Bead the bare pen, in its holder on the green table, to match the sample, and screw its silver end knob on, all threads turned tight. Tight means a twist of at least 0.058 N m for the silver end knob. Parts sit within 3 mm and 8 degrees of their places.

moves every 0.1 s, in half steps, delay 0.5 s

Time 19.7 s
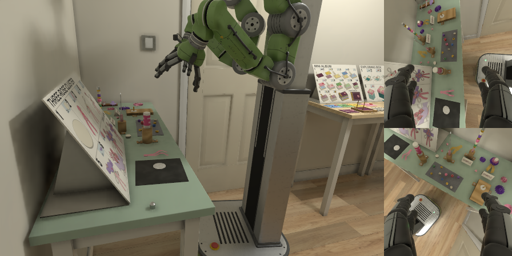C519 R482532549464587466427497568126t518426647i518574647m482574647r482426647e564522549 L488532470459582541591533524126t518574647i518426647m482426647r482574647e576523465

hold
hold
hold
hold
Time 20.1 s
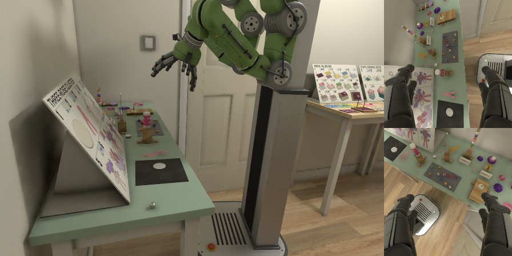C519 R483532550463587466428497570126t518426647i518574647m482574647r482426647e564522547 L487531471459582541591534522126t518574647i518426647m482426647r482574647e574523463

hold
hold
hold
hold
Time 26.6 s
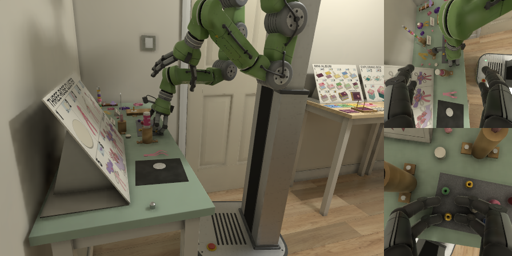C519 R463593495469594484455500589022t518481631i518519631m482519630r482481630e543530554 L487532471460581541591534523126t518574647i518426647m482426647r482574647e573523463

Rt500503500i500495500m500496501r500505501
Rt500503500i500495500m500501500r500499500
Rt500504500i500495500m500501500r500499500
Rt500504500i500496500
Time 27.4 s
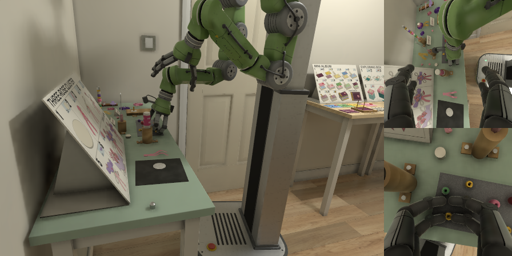C519 R463593495469594484455500589001t518491631i518508631m482513631r482487631e543530554 L487532471459581541591534523126t518574647i518426647m482426647r482574647e573523463

R500474500i500497498
R493458499
R487444500
R476428501
R465414503
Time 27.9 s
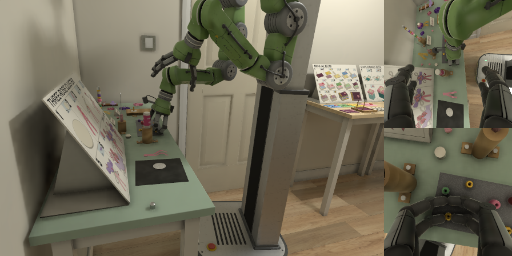C519 R463593495469594484455500589000t518492631i518506631m482513630r482487630e543531554 L487532471460581541591534523126t518574647i518426647m482426647r482574647e573523463

R460406501
R457406500e452490469
R451408501e444486466
R445414502e436480464
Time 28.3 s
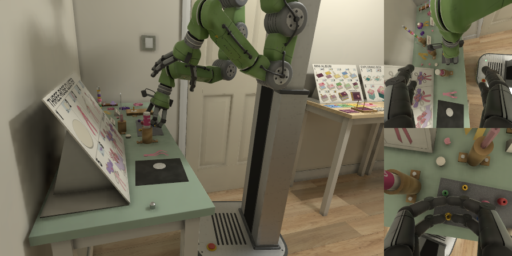C519 R462585495469594484455500589000t518492630i518505630m482513630r482488630e542530553 L487532471460581541591534523126t518574647i518426647m482426647r482574647e573523463

R430428501
R420446502
R422464503
R434482503
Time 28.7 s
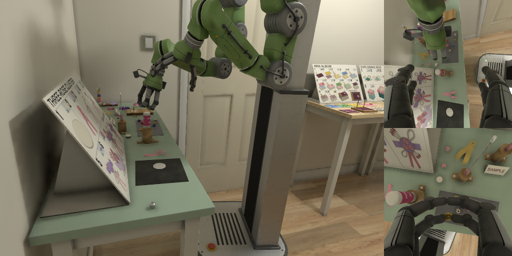C519 R453565495468593484455500589000t518492630i518505630m482513630r482488630e534528548 L487532471459581541591534523126t518574647i518426647m482426647r482574647e573523463

R459492504
R481496503
R496498500
hold
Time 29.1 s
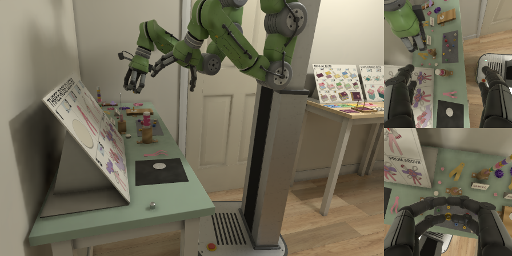C519 R438550496469594484455500589000t518492630i518505630m482513630r482488630e519522541 L487532471459582541591534523126t518574647i518426647m482426647r482574647e573523463

hold
hold
R501500502
hold
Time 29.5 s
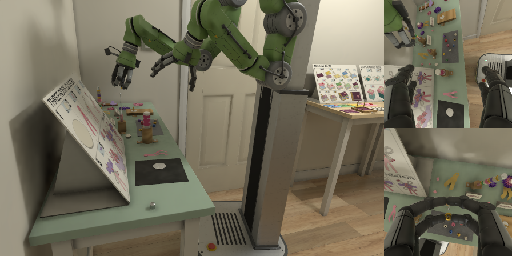C519 R428548496469594484455500589000t518492630i518505630m482513630r482488630e511519538 L486532471460582541591534523126t518574647i518426647m482426647r482574647e573523463

hold
hold
hold
hold
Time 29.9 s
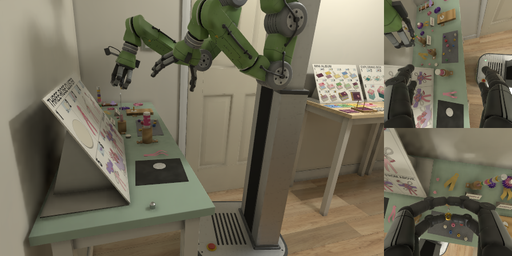C519 R428547496469594484455500589000t518492630i518505630m482513630r482488630e511519538 L487532471460582541591534523126t518574647i518426647m482426647r482574647e573523463

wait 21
R496506497
R490514494
R491516496
R497516499
R503514501
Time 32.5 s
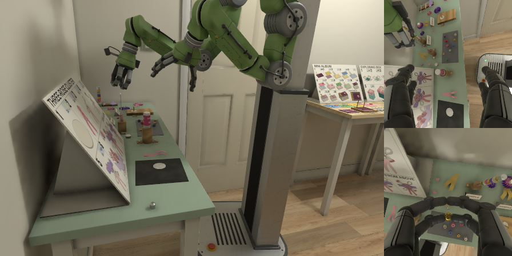C519 R428548496469594484455500589000t518492630i518505630m482513630r482488630e511519538 L487532471460582541591534523126t518574647i518426647m482426647r482574647e573523463

R503512501
R503522501
R503536501
R504552503
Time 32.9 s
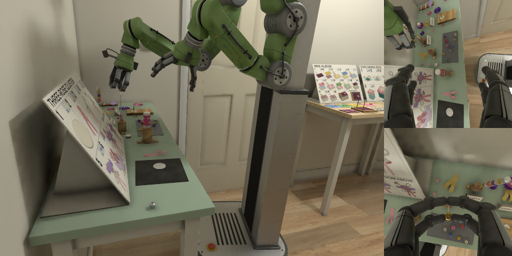C519 R426550495469594484455500589000t518492630i518505630m482513630r482488630e510519538 L487532471460582541591534523126t518574647i518426647m482426647r482574647e573523463

R503562501
R503564501
R503556501
R504538503
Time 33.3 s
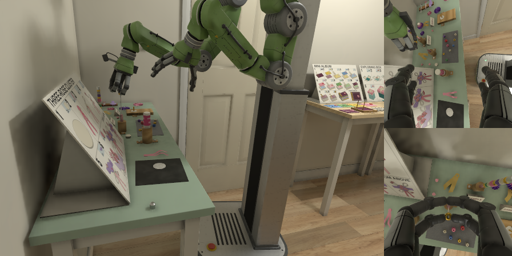C519 R426554495469594484455500589000t518492630i518505630m482513630r482488630e511520538 L487532471460582541591534523126t518574647i518426647m482426647r482574647e573523463

R503518501
hold
hold
hold
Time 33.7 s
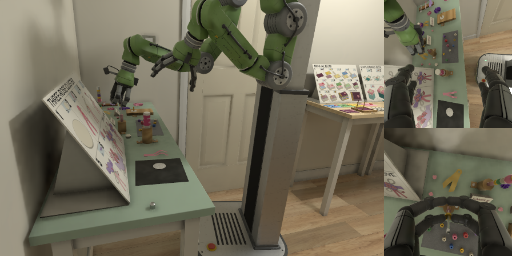C519 R426567495469594484455500589000t518492630i518505630m482513630r482488630e513522539 L487532471460582541591534523126t518574647i518426647m482426647r482574647e573523463

R501500502t500500499i500499499m500498499r500502499
Rt500496500i500505500m500501500r500498500
Rt500491501i500512501m500505501r500495501
Rt500490501i500513501m500506500r500494500
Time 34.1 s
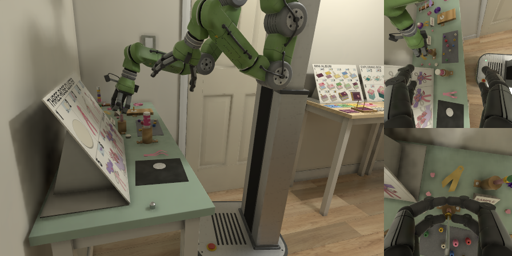C519 R426573495469594484455500589000t518492630i518505630m482513630r482488630e514523540 L487532471460582541591534523126t518574647i518426647m482426647r482574647e573523463

Rm500505500r500495500
Ri500505500r500497500
hold
hold
R503492501
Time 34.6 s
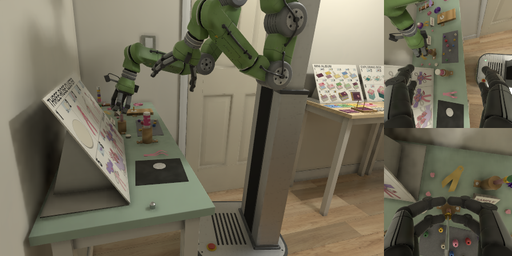C519 R426573495469594484455500589005t518488630i518509630m482514630r482486630e514523540 L487532471460582541591534523126t518574647i518426647m482426647r482574647e573523463

R503476501
R503452501
R501426502
R501408502
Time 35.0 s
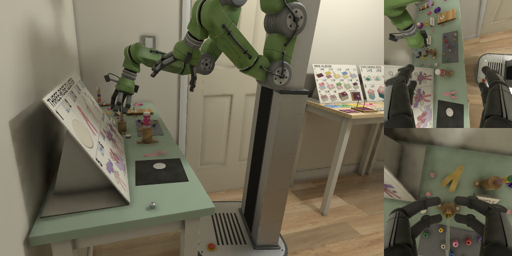C519 R426573495469594484455500589022t518481631i518519631m482519630r482481630e514523540 L487532471460582541591534523126t518574647i518426647m482426647r482574647e573523463

R500400500
R514410509502494499500e484484495
R535436527501484497500e504498512
R551472536501474497500e522510525
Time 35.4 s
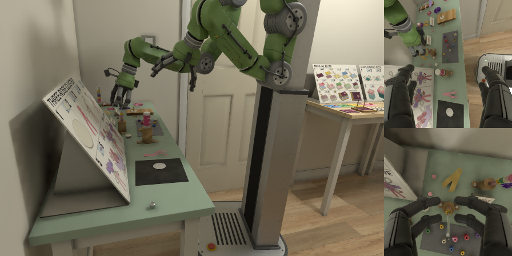C519 R426566495469594484455500589022t518481631i518519630m482519630r482481630e514522540 L486532471460582541591534523126t518574647i518426647m482426647r482574647e573523463

R555504532501468497500e533516528
R551532516501464497500e535520524
R544552497499464498500e534520518
R538566482499466498500e532522513 Le497500499
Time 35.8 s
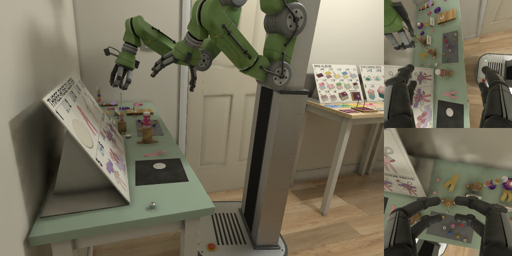C519 R428546497469594483452500588022t518481631i518519630m482519630r482481630e511519538 L486532471460581542591534523126t518574647i518426647m482426647r482574647e573523463

R535572472497466499500
R533574469496466502500
R533574469496466502500
R535574468496466502500
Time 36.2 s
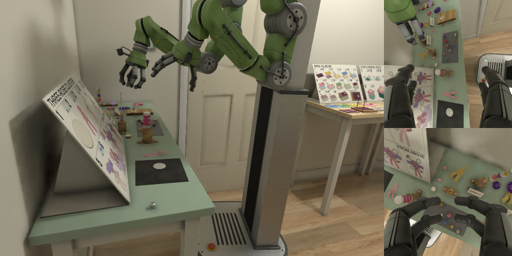C519 R439549501475594476432500573022t518481631i518519630m482519630r482481630e518522543 L487532471460582541591534523126t518574647i518426647m482426647r482574647e573523463

R535572468495466503500
R531568473494470505500
R526558477494474505500
R521542484495480503500
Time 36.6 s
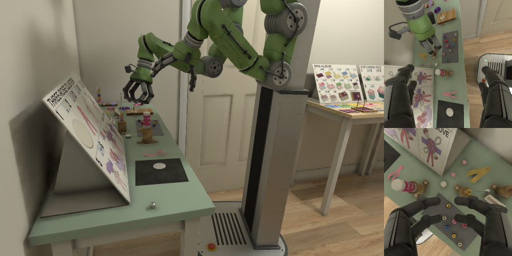C519 R447565495482594469415501553022t518481631i518519630m482519630r482481630e524527546 L486532471460582541591534522126t518574647i518426647m482426647r482574647e573524463

R511522492496490502500
R507510496498496501500
R504502500
hold
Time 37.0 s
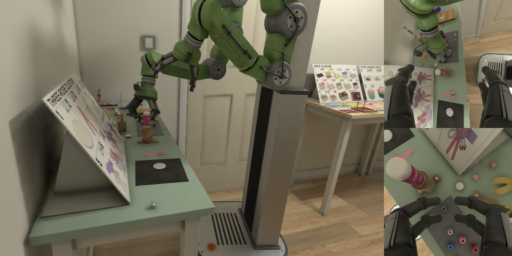C519 R454580488488592463405500531022t518481631i518519630m482519630r482481630e529529547 L487532471460582541591534523126t518574647i518426647m482426647r482574647e573524463

hold
R501510502e500488500 Le508488503
R501524502500498500500
R500530500
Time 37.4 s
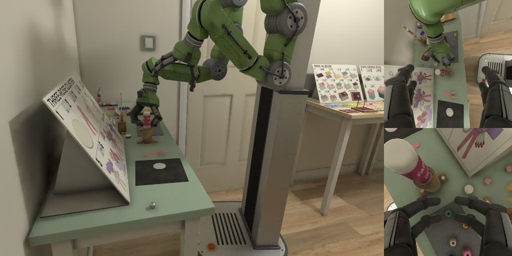C519 R456585486490591460403500524022t518481631i518519630m482519630r482481630e530530547 L487532471460582541591534523126t518574647i518426647m482426647r482574647e573524463

R503532501
R500520500
R501512502
R503504501
hold
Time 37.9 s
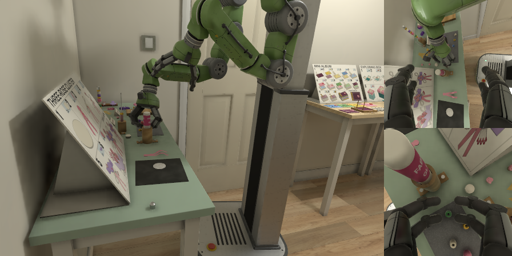C519 R456588486490591460403500523022t518481631i518519630m482519630r482481630e530528547 L487531471460582541591534522126t518574647i518426647m482426647r482574647e574522464

hold
Rt500504500i500497500m500498501r500502501
Rt500506500i500495500m500496501r500504501
hold
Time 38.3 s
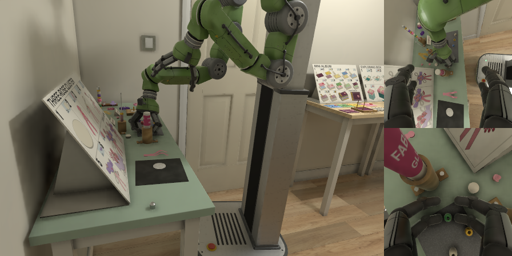C519 R456593486491591460403500523022t518481631i518519630m482519630r482481630e529528547 L487532471460582541591534523126t518574647i518426647m482426647r482574647e574522464

Rt500504500i500495500m500495500r500505500
Rt500503500i500495500m500495500r500505500
Rt500503500i500495500m500495500r500505500
Rt500503500i500495500m500501500r500499500
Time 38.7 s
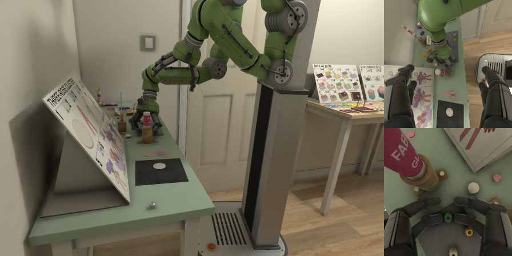C519 R456593486490591460403500523019t518483631i518518630m482518630r482482630e529528547 L487532471460582541591534523126t518574647i518426647m482426647r482574647e574522464

Rt500503500i500495500m500501500r500499500
Rt500504500i500495500
Rt500504500i500496500
Rt500504500
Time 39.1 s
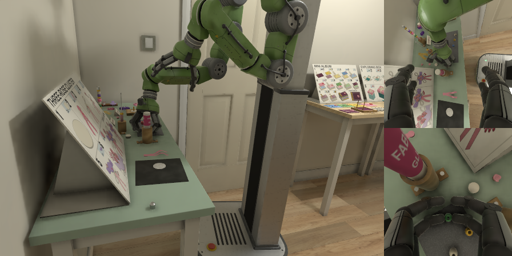C519 R456593486490591460403500523008t518488631i518512631m482514630r482486630e529528547 L487532471460582541591534523126t518574647i518426647m482426647r482574647e574522464

Rt500500499i500498499m500499500r500501500
R503500501t500500498i500496497m500497499r500503499
R503488501
R501470502500502500500t500502499i500496498m500496499r500504499
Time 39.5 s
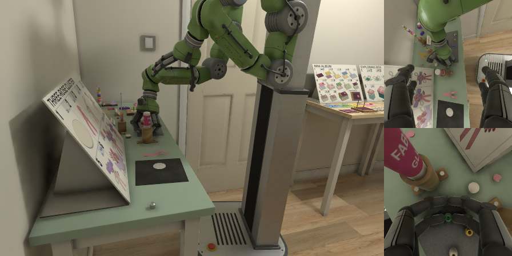C519 R456593486490591460403500523000t518492631i518506631m482514630r482486630e529528547 L487532471460582541591534523126t518574647i518426647m482426647r482574647e574522464

R496452502500506500500r500503499
R492436502502514499500
R488418507504522498500t500502499
R483402507502528499500
R480396506502532499500
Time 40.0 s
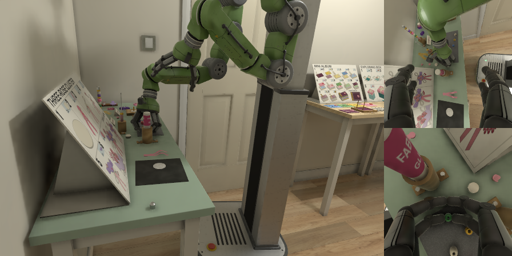C519 R456591486490591460403500524000t518492630i518505630m482514630r482487630e529528547 L487532471460582541591534523126t518574647i518426647m482426647r482574647e574522464

R479396507502534499500
R472402510502534499500
R462412513502536499500
R445434520500536500500
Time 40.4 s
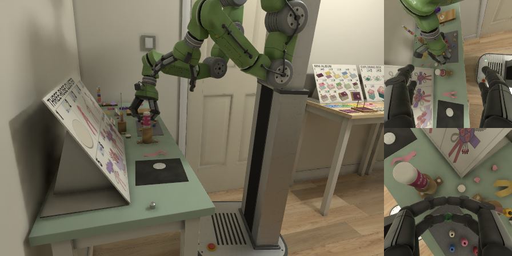C519 R453576487486592463407500536000t518492631i518505630m482513630r482487630e529527547 L487532471460582541591534523126t518574647i518426647m482426647r482574647e574522464

R433458524498536501500
R432480525498532501500
R438496524499526503500t500501499i500498499
R457502516499516503500
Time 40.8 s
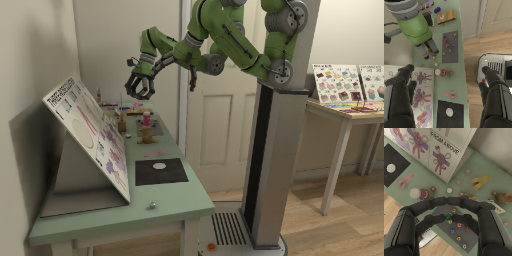C519 R447554489477592468419500558000t518492631i518505630m482513630r482487630e525524545 L487532471460581541591534523126t518574647i518426647m482426647r482574647e574522464

R478502509499508503500
hold
R501500502
hold
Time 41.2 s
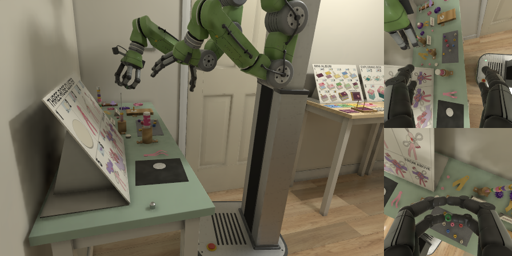C519 R433546494470592474436501577000t518492631i518505630m482513630r482487630e516519541 L486532471460582541591534523126t518574647i518426647m482426647r482574647e574522464

hold
R497506495
R494514492
R497516495
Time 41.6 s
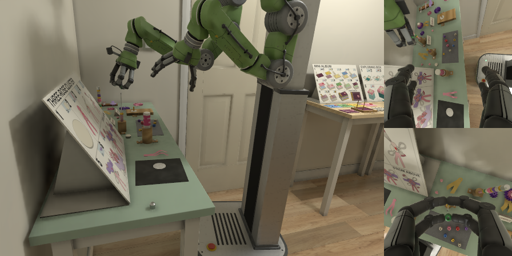C519 R428547496468591476441500580000t518492631i518505630m482513630r482487630e513518541 L487532471460582541591534523126t518574647i518426647m482426647r482574647e574522464

R501514497
R502512499
R503512501
R503524501
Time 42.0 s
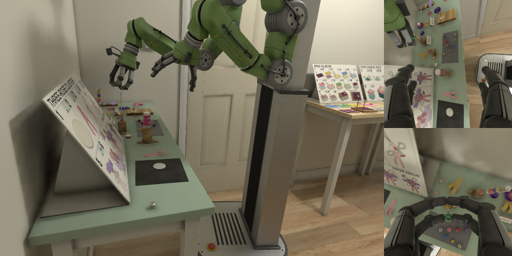C519 R427548495467591476440500580000t518492631i518505630m482513630r482487630e513518541 L487532471460582541591534523126t518574647i518426647m482426647r482574647e574522464

R503538501
R501552502
R501562502
R501560502
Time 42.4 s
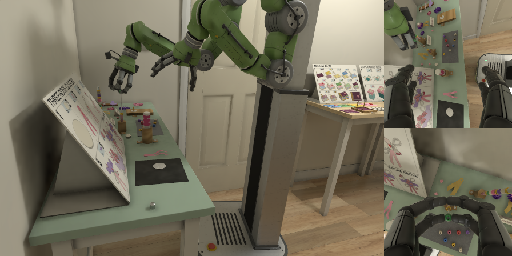C519 R427552495467591476440500580000t518492630i518505630m482513630r482487630e513519541 L487532471460582541591534523126t518574647i518426647m482426647r482574647e574522464

R503554501
R503536501
R503516501
R503504501
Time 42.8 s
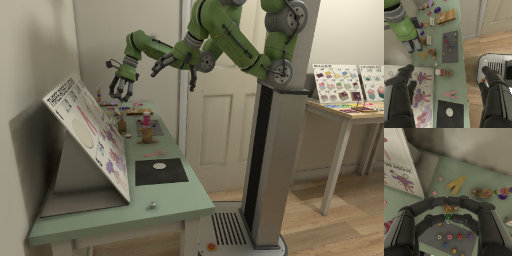C519 R427561495468592476440500580000t518492630i518505630m482513630r482487630e515521541 L487532471460582541591534523126t518574647i518426647m482426647r482574647e574522464

hold
hold
hold
R501500502m500497499
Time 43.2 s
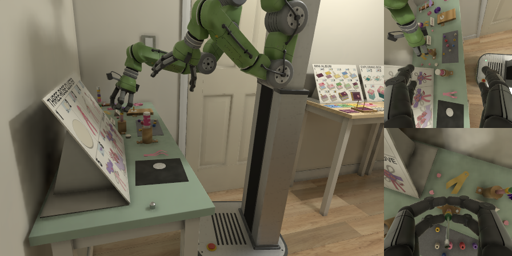C519 R427571495468591476440500580000t518492630i518505630m482513630r482487630e516522542 L487532471460582541591534523126t518574647i518426647m482426647r482574647e574522464

Rt500498499i500503499m500500499r500500499
R503500501t500492500i500510500m500503500r500497500
Rt500489501i500514500m500505500r500495500
Rt500491501m500505501r500495501
Rt500496500m500504500
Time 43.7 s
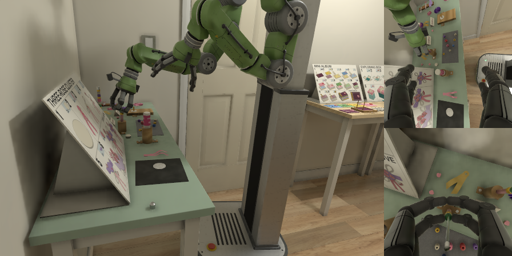C519 R427572495467591476440500580000t518492630i518505630m482513630r482487630e517523542 L487532471460582541591534523126t518574647i518426647m482426647r482574647e574522464

Rm500502500
hold
R500494500
R501480502
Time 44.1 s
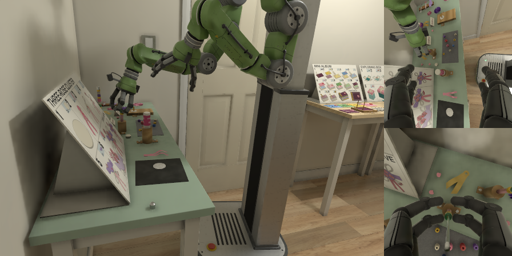C519 R427572495467591476440500580016t518483631i518515630m482516630r482484630e517523542 L487532471460582541591534523126t518574647i518426647m482426647r482574647e574522464

R503462501
R503434501e491494496
R502410499e483490493
R500400500e477482490
R505404506e480480492
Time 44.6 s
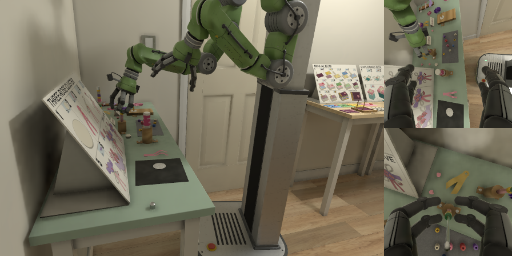C519 R427572495467591476440500580022t518481631i518519630m482519631r482481631e517523542 L487532471460582541591534523126t518574647i518426647m482426647r482574647e574522464

R526440532e505496509
R545488555501502497500
R551532563
R548562561501502497500
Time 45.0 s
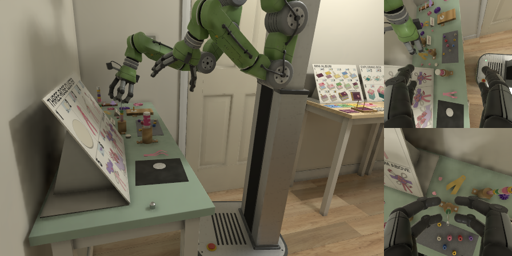C519 R427559495467591476440500580022t518481631i518519630m482519631r482481631e515521541 L487532471460581542591534523126t518574647i518426647m482426647r482574647e574522463

R547576559
R546578557502502499500
R546576557
R546574557502502499500
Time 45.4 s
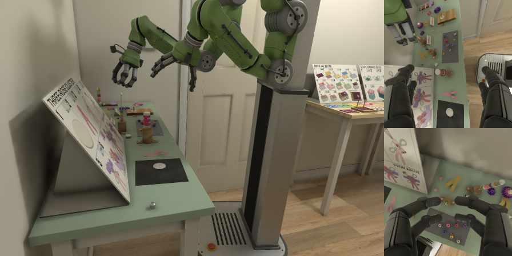C519 R432546501467591476441500581022t518481631i518519630m482519631r482481631e517521543 L486532471460581542591534523126t518574647i518426647m482426647r482574647e574522464

R548574556
R546572553500502500500
R540564549
R532552540500502500500
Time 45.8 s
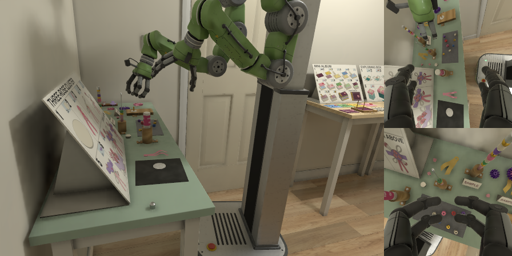C519 R442561513468592477442500581022t518481631i518519630m482519631r482481631e532526551 L487532471460582541591534523126t518574647i518426647m482426647r482574647e574522464

R521532523
R510516511
hold
R503502501
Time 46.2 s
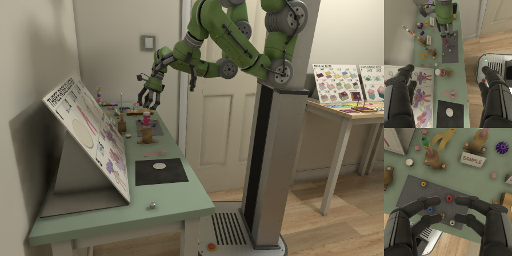C519 R452577525468592477443500582022t518481631i518519630m482519631r482481631e546529556 L487532471460582541591534522126t518574647i518426647m482426647r482574647e574522464

hold
R500498500
R500500500
R501512502503502501500
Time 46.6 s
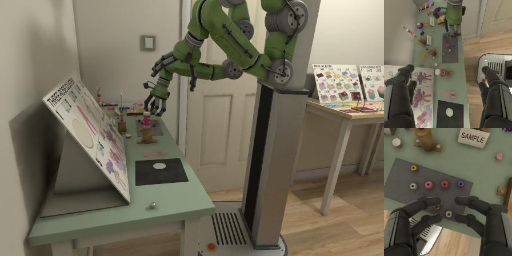C519 R456585531468592477443501582022t518481631i518519630m482519631r482481631e552529556 L487532471460582541591534523126t518574647i518426647m482426647r482574647e574522464

R503522501
R503528501
R502530499
R500522500
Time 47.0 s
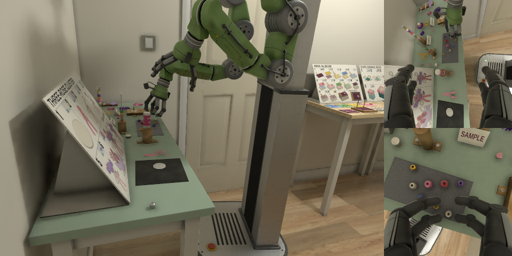C519 R456585531468592478444500583022t518481631i518519630m482519631r482481631e553529556 L487532471460582541591534522126t518574647i518426647m482426647r482574647e574522464

R500510500
R503504501
hold
hold
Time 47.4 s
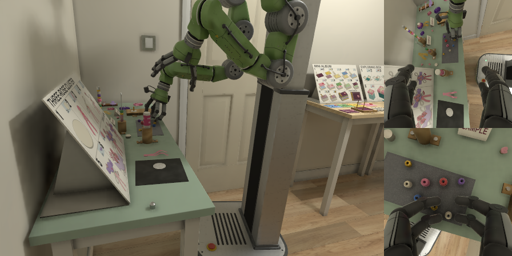C519 R457591531468592479444499583022t518481631i518519630m482519631r482481631e553529557 L487532471460582541591534523126t518574647i518426647m482426647r482574647e574522464

Rt500502500
Rt500506500i500495500m500495500r500505500
hold
Rm500495500
Rt500503500i500495500m500495500r500505500
Ri500495500m500495500r500504500
